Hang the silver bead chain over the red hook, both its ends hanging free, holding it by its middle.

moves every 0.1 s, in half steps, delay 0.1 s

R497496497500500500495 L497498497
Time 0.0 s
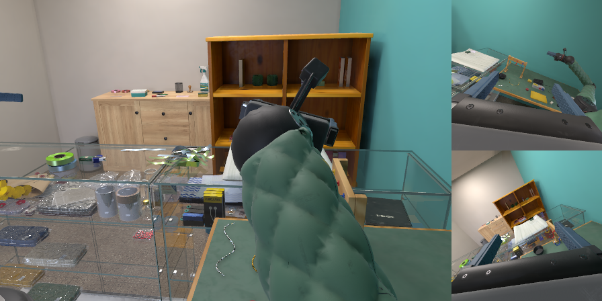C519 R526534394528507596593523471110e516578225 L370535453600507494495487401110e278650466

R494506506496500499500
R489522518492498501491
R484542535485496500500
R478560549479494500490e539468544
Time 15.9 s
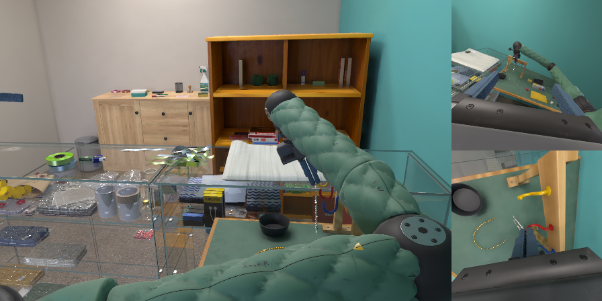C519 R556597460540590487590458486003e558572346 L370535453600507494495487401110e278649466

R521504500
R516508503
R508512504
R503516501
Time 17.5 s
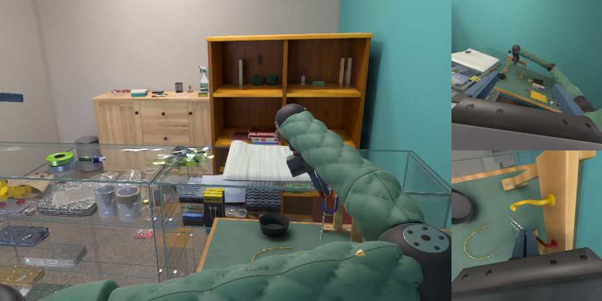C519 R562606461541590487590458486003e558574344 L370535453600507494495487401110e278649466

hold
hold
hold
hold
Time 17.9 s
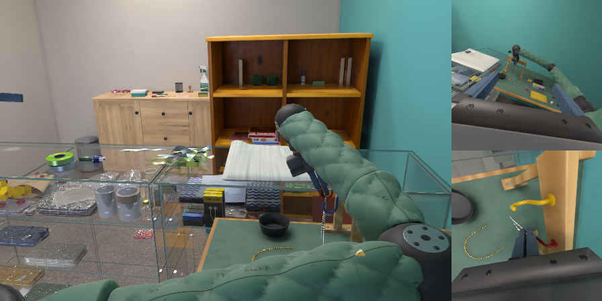C519 R562606461541590487590458486003e558574344 L370535453600507494495487401110e278649466

hold
hold
hold
hold
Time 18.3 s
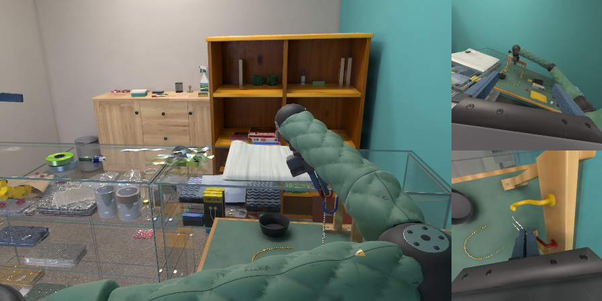C519 R562606461541590487590458486003e558574344 L370535453600507494495487401110e278649466

hold
hold
hold
hold
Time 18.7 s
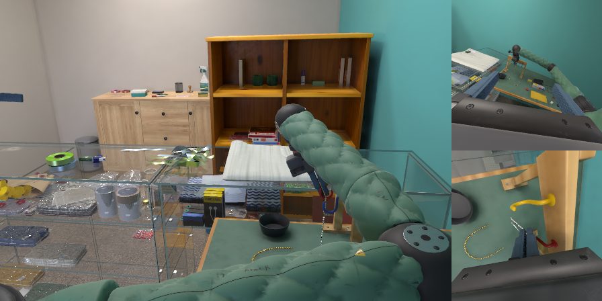C519 R562606461541590487590458486003e558574344 L370535453600507494495487401110e278649466

hold
hold
hold
hold
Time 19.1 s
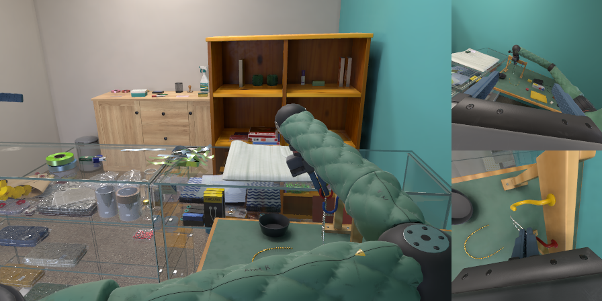C519 R562606461541590487590458486003e558574344 L370535453600507494495487401110e278649466

hold
hold
hold
hold
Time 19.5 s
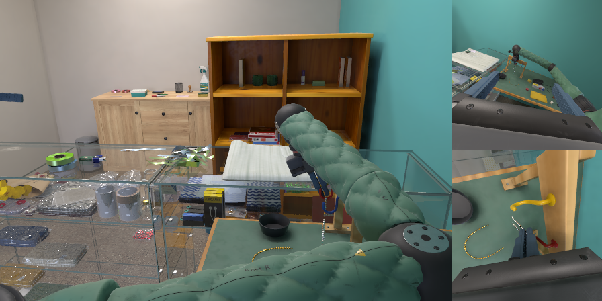C519 R562606461541590487590458486003e558574344 L370535453600507494495487401110e278649466

hold
hold
hold
hold
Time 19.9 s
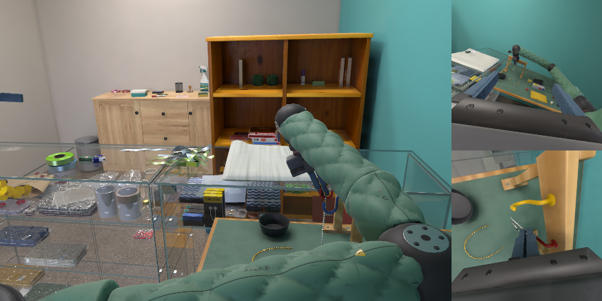C519 R562606461541590487590458486003e558574344 L370535453600507494495487401110e278649466

hold
hold
hold
hold
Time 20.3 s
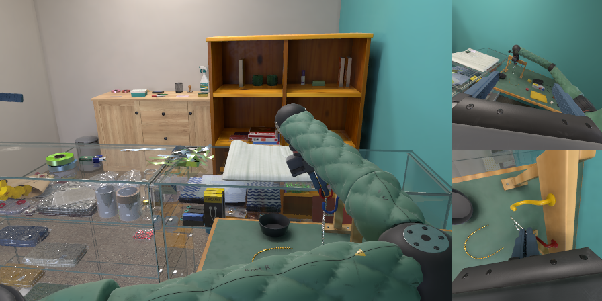C519 R562606461541590487590458486003e558574344 L370535453600507494495487401110e278649466

hold
hold
hold
hold
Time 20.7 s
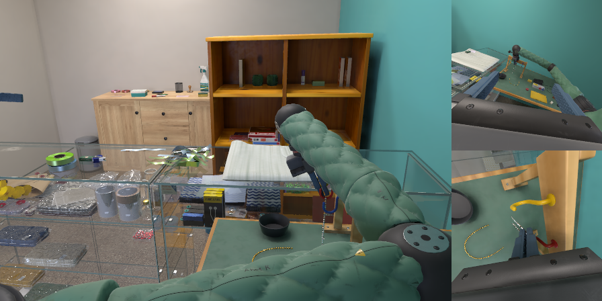C519 R562606461541590487590458486003e558574344 L370535453600507494495487401110e278649466

hold
R497496499500498500516
hold
R497496499500500500500
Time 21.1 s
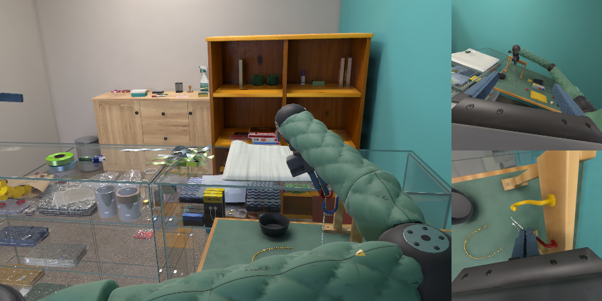C519 R562606461541590487590458487003e558574344 L370535453600507494495487401110e278649466

hold
hold
R492484502
R485468507500500500505
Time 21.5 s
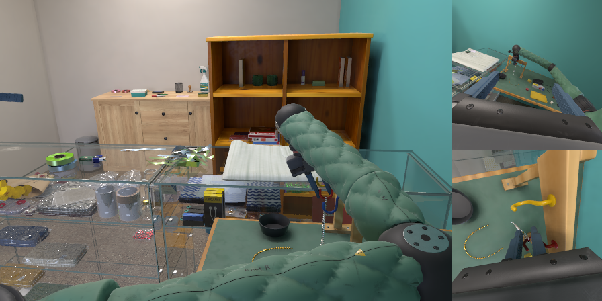C519 R562606461541590487590458487019e558574344 L370535453600507494495487401110e278649466

R476454512
R469446516500500500531
R454442519e487460544
R435440521500500500540e482438543
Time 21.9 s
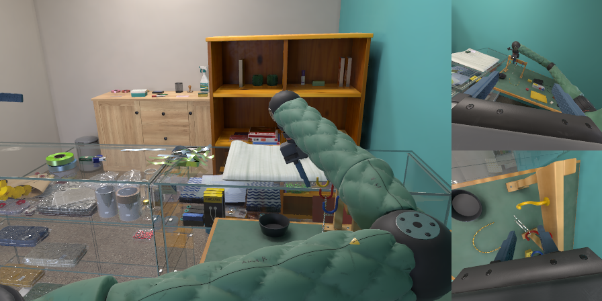C519 R557596464540591487590458487054e557572348 L370535453600507494495487401110e278649466

R424438520500500500537e477422545
R421440521500500500534e472412543
R432448517e472424538
R451462511e477444528
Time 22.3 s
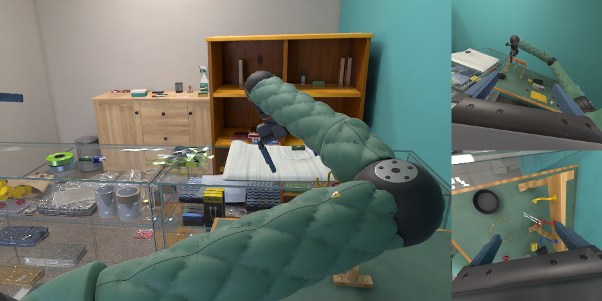C519 R541584469541590487590458487110e553556355 L369535453600507494495487401110e278649466

R474480504500500500500e486468521
hold
hold
hold
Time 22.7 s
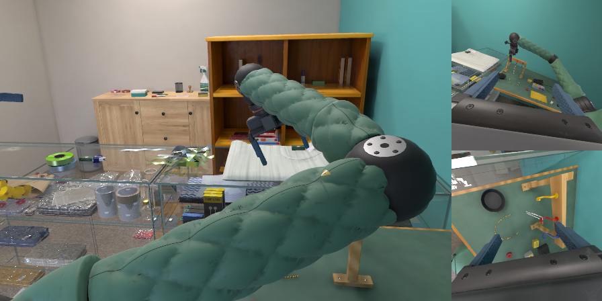C519 R537581470541590487590458487110e550548357 L370535453600507494495487401110e278649466

hold
hold
R495494497
R495494497
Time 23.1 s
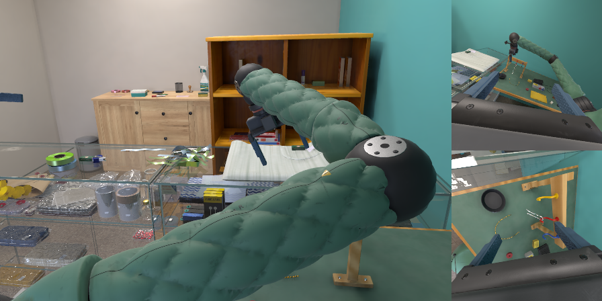C519 R537581470541590487590458487110e550548357 L370535453600507494495487401110e278649466

hold
hold
hold
hold
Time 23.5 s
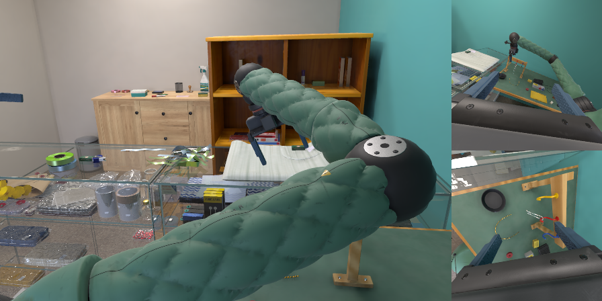C519 R537581470541590487590458487110e550548357 L370535453600507494495487401110e278649466

hold
hold
hold
hold
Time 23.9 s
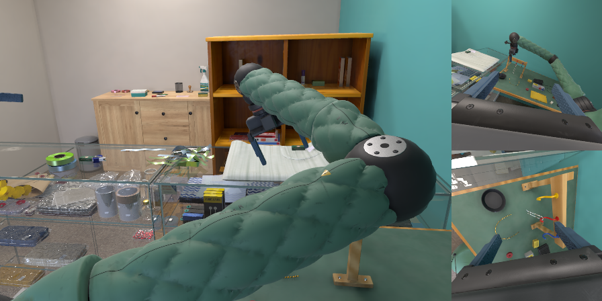C519 R537581470541590487590458487110e550548357 L370535453600507494495487401110e278649466

done
